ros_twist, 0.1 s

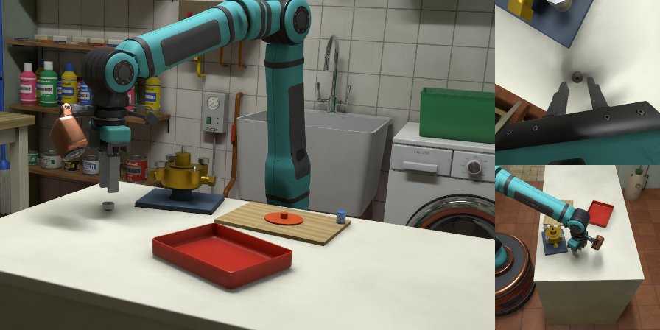R 672 -82 55, 0 0 -100, 40 91 0, 35. Camera 1495 763 351, -83 -52 -21, -54 84 6

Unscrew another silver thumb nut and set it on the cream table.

twist: {linear: {x: -0.062, y: 0.005, z: 0.180}, angular: {x: -0.03, y: 0.02, z: -2.01}}
gripper: {position: 0.035}
